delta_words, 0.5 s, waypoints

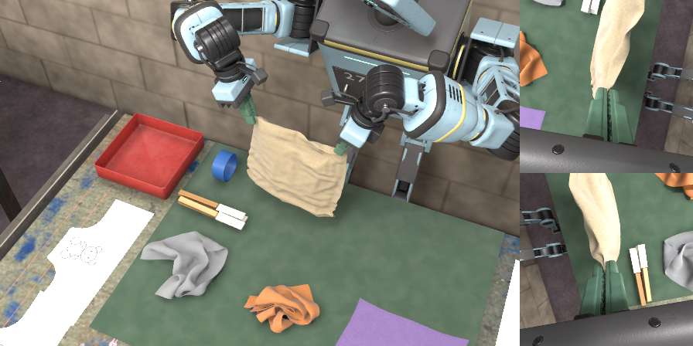R -51 982 1017, 28 95 -10, -44 4 -90, 2. L 138 987 923, -31 93 19, 44 -3 90, 2. Base. Camera 2158, -3 75 66, 100 3 0

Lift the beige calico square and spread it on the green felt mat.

R right 40 down 10 away 20 tipaway 5 tipleft 3 close 2 L right 50 down 10 away 20 tipaway 4 tipleft 1 open 1 B500500500
